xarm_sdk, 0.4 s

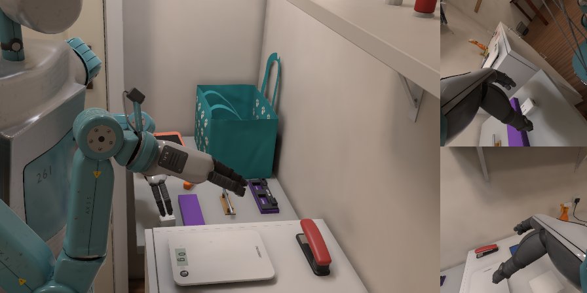R 470 -46 1097, 24 72 -65, 96 -29 4, 96, tips 15 -12 123, 21 106 124, 4 106 125. L 264 323 773, 24 5 -97, -52 85 -9, 86, tips 15 5 124, 24 -94 126, 6 -98 125. Base. Camera 618 -782 1530, -16 88 -44, 98 21 7
right.set_servo_cartesian([469.8, -46.4, 1097.2, 176.7, -49.2, 75.8])
right.set_gripper_position(850)
right.move_thumb(15.0, -12.0, 123.1)
right.move_index(21.2, 105.6, 124.2)
right.move_middle(4.1, 106.3, 125.3)
left.set_servo_cartesian([263.6, 322.9, 773.1, -174.8, 13.4, -147.1])
left.set_gripper_position(762)
left.move_thumb(15.3, 4.9, 124.4)
left.move_index(23.9, -94.0, 125.6)
left.move_middle(6.0, -98.4, 125.3)
base.move(0.0, 0.0, 0.0)

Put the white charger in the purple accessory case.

left.set_servo_cartesian([268.7, 324.6, 756.1, -175.6, 11.3, -147.3])
left.set_gripper_position(441)
left.move_thumb(15.4, -14.8, 124.4)
left.move_index(23.9, -75.7, 125.3)
left.move_middle(5.9, -79.1, 125.3)
base.move(-0.2, 0.1, 0.0)
